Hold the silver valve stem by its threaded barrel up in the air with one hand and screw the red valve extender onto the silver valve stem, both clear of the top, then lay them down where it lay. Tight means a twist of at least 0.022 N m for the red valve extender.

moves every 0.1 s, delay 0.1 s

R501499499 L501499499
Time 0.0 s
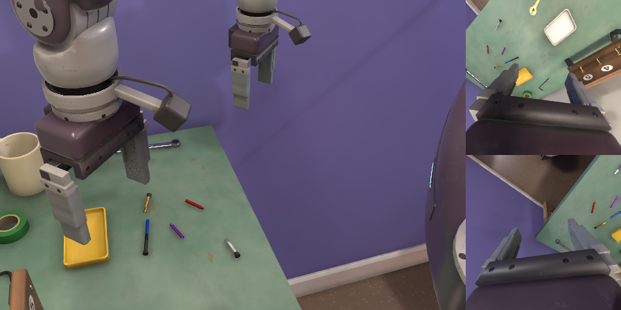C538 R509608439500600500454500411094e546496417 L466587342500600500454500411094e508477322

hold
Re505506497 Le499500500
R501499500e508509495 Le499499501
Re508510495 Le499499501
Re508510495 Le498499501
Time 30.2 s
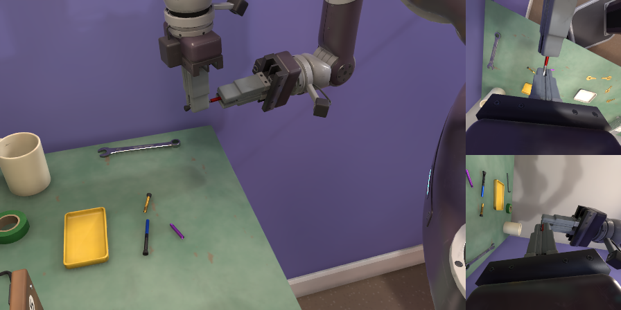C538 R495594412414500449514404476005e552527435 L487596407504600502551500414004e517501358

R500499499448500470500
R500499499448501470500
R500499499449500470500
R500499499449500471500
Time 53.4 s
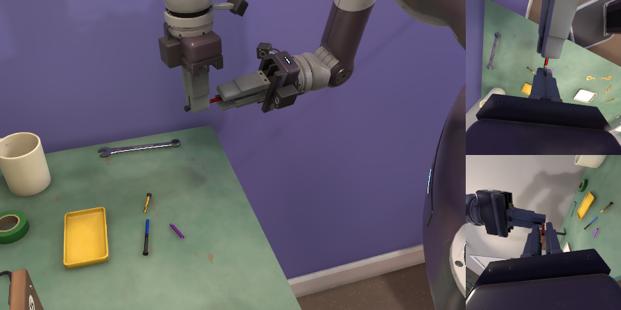C538 R494594412414500449482594530014e560530425 L487596407504600502551500414004e517500358

R501498499546500526496
R501499499528500516500
R501499499510500506496
R500500498501500501497
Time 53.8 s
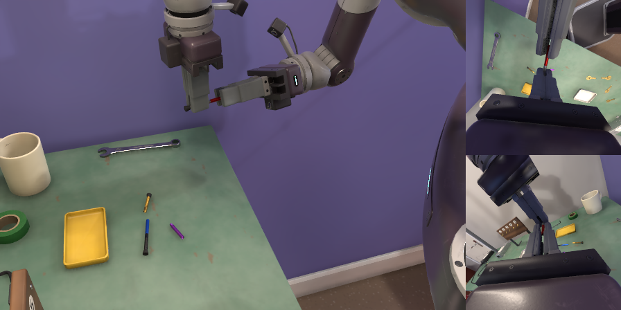C538 R494594412414500449454540579009e562531423 L487596407504600502551500414004e517500358

R500499498
R500499499500500500497
hold
hold
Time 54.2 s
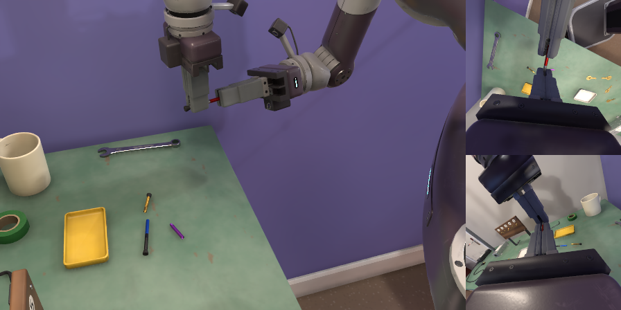C538 R494594412414500449453536580004e562531423 L487596407503600502551500414004e517500358

R500499498496500498504
R500499498479500488500
R500499499461500477500
R500499499453500472500
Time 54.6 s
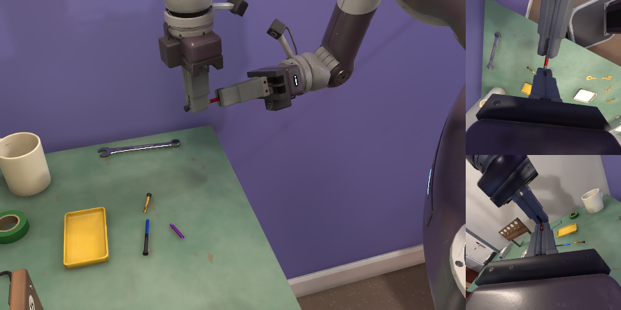C538 R494594412414500449456550574005e562531423 L487596407503600502551500414004e517500358

R500499499451500471500
R500499499450500471500
R500499499451500472500
R500499498451500471500
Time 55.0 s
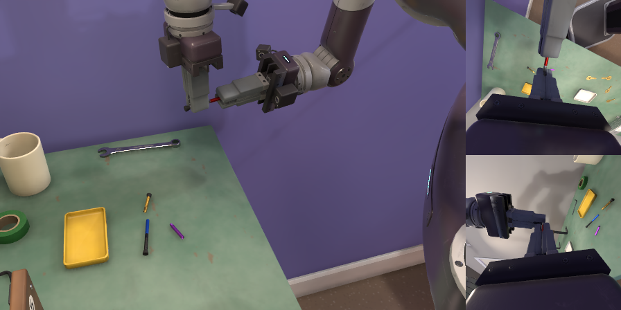C538 R494594412414500449490598517005e559530426 L487596407503600502551500414004e517500358

R500499499451500471500
R500499499450500471500
R500499499450500472500
R500499499451500472500
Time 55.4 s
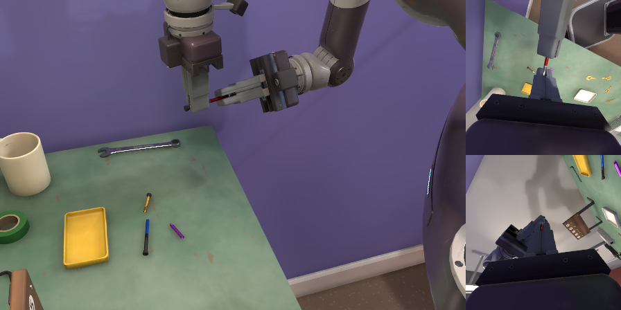C538 R494594412414500449532578447005e557528429 L487596407503600502551500414004e517500358

R500499499451500471500
R500499499451500471500
R500499499451500472500
R500499499450500472500
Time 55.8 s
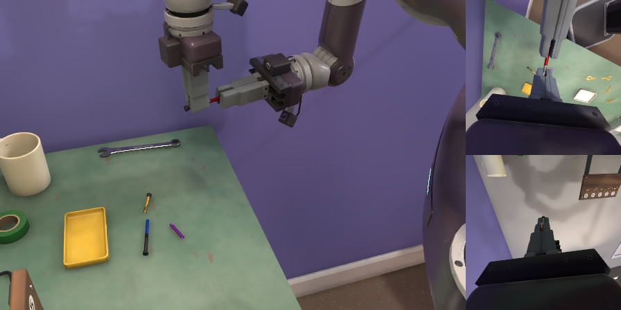C538 R494594412414500449551505414005e554528431 L487596407503600502551500414004e517500358

R500499499450500471500
R500499499451500472500
R500499499450500471500
R500499499450500471500
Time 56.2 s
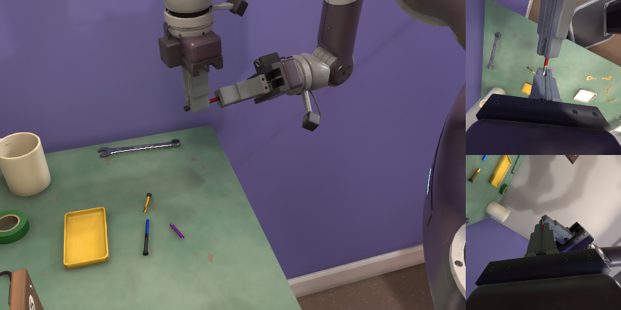C538 R494594412414500449535427441005e553527434 L487596407504600502551500414004e517500358

R501499499451500472500
R501499498451500472500
R500499498451500472500
R500499499450500471500
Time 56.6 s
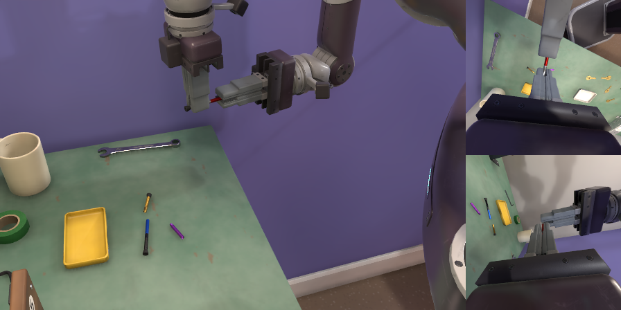C538 R494594412414500449495401509005e551527435 L487596407504600502551499414004e517500358

R500499499450500471500
R501499499450500471500
R501499498454500474500
R500499498471500484500
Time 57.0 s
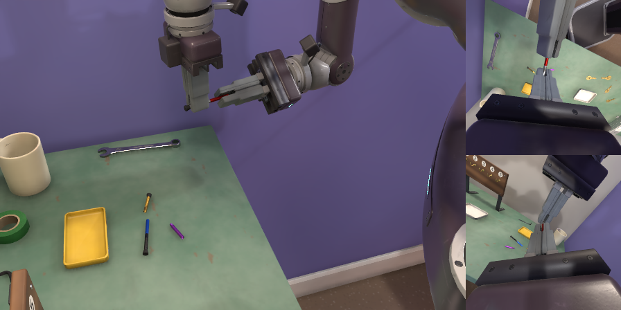C538 R494594412414500449458444571005e550526437 L487596407504600502551500414004e517500358

R500499499
hold
R501498499500501500500
hold
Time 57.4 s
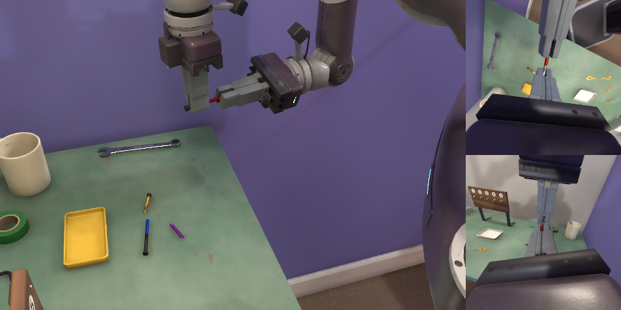C538 R494594412414500449451470582005e549527437 L487596407504600502551500414004e517500358

hold
R500499499
hold
R500499499500500500517
hold
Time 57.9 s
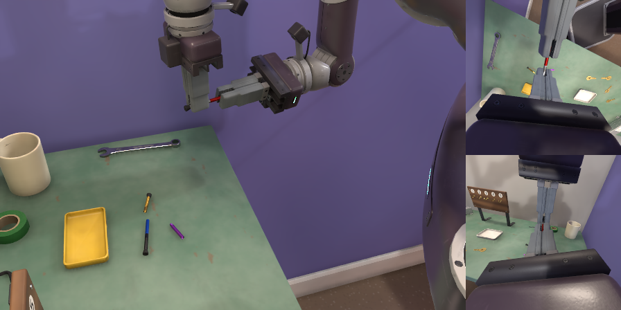C538 R494594412414500449452470582005e549527437 L487596407504600502551500414004e517500358

hold
hold
R502499499
R510499504503500502500
R520499510506500503500 L499499498
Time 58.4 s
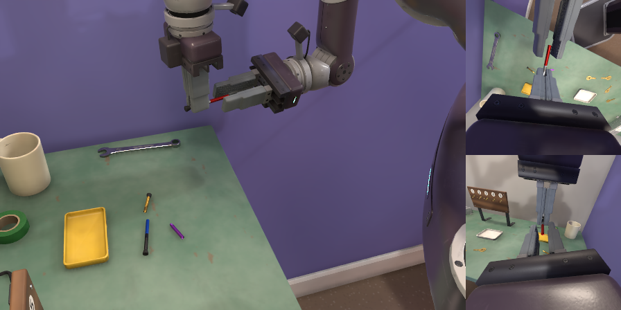C538 R494594412414500449452470582022e549527437 L487596407504600502551500414004e517500358

R530499515508500505500 L494500492
R533499517509500506500 L489504484500497501500
R525499513508500504500 L492515473499483502500
R514499506505499502500 L500525464499468502500
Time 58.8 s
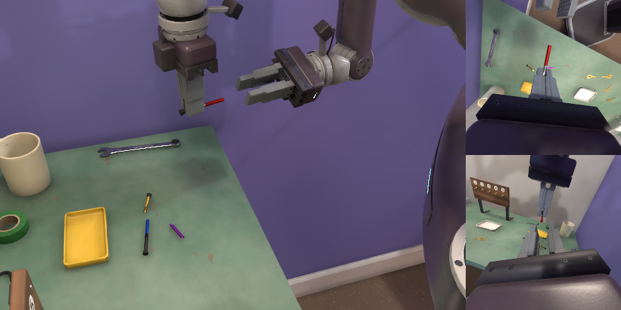C538 R506594419414499450454458579022e559527444 L484597404503600502552500415004e515500356

R506498502502499501500 L511534461499460502500
L520539465498457501500
R500499499 L525542470498456500500
L526544474500456500500
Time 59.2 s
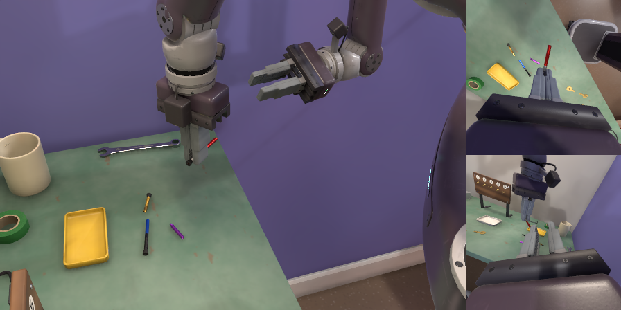C538 R509594421414500449455454577022e563526446 L488611389500600500589500455004e514500354

L524548478500456501500
L521549482500457501500
L515544488501466500500
L509535493501478500500
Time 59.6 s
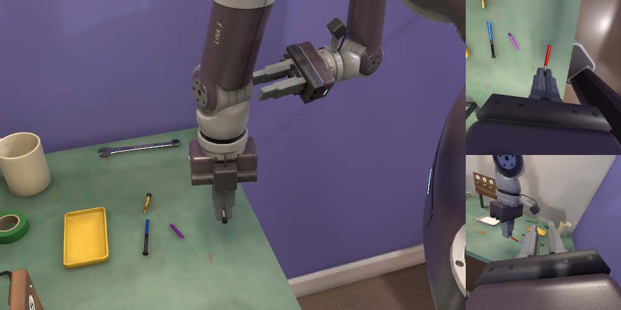C538 R509594421414500449455454577022e563526446 L498632380500600499598500519004e514511358

L504525496501489500500
L501516498
L500510499
L501506499500500501500
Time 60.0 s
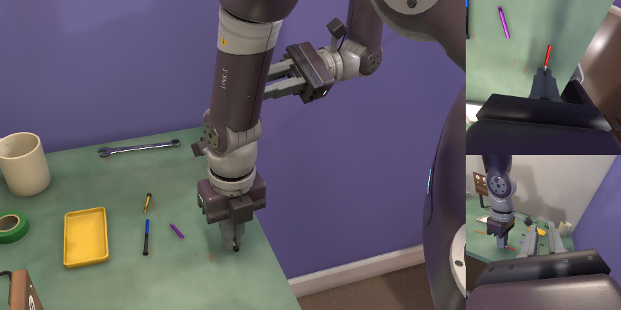C538 R509594421414500449455454577022e563526446 L500644378500600500592500539004e513521360

L500504499
L500503499
hold
hold
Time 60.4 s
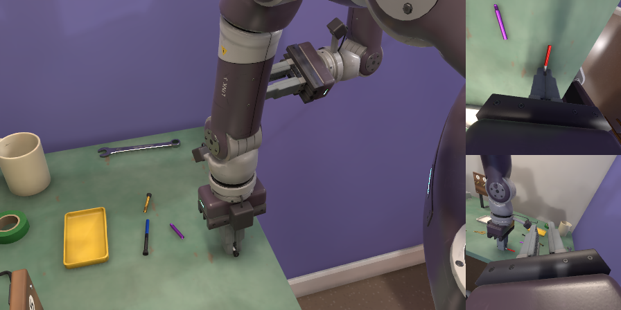C538 R509594421414500449455454577022e563526446 L500647378500600500592500539004e513523360

hold
L501499499500500500513
hold
hold
hold
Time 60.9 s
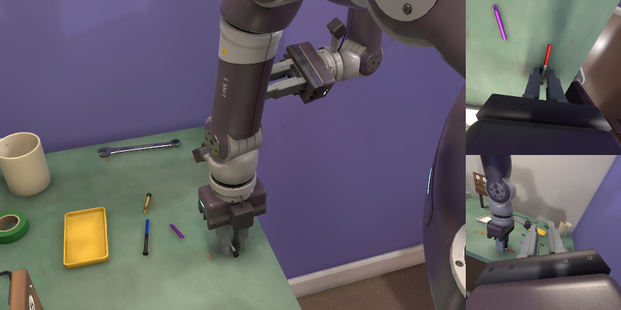C538 R509594421414500449455454577022e563526446 L500647378500600500592500539017e513523360

L500497498
L500492498
L500483499500500500523
L500472500
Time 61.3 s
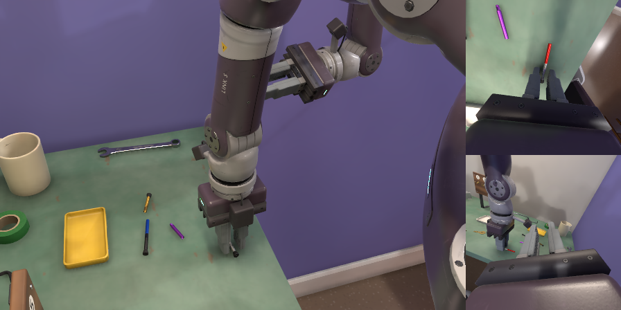C538 R509594421414500449455454577022e562526446 L500644378500600500592500539020e513522360

L501466499
L501465499
L500472499
L500480499
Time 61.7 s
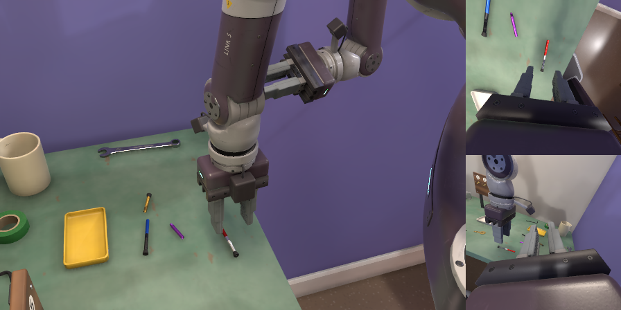C538 R509594421414500449455454577022e563527446 L500631378499600500592501539040e515510357

L500489498
hold
L500498499
hold
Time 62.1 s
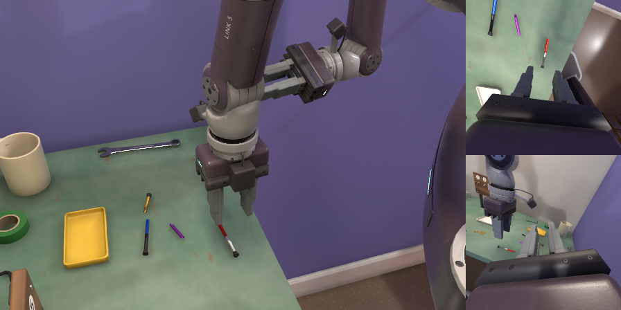C538 R509594421414500449455454577022e562527446 L500627378500600500592500539040e516505356

L501499499
hold
hold
hold
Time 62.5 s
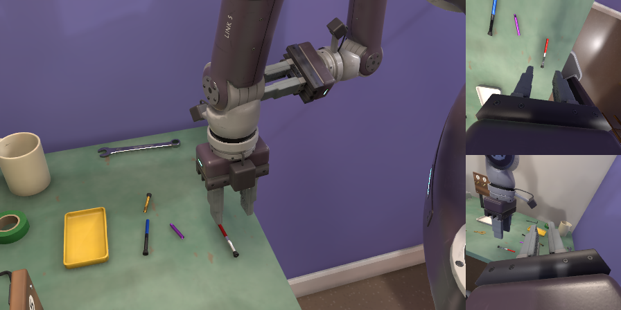C538 R509594421414500449455454577022e563526446 L500627378500600500592500539040e516505356

hold
hold
hold
hold
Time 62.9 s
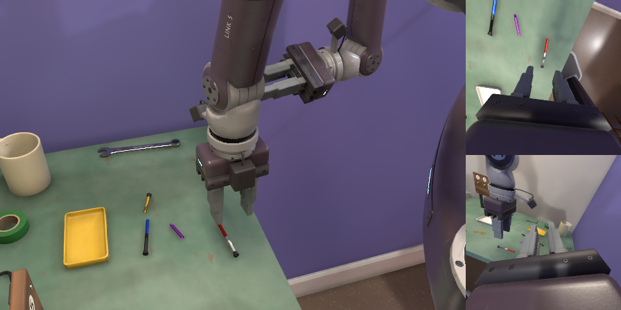C538 R509594421414500449455454577022e562526446 L500627378500600500592500539040e516505356

done
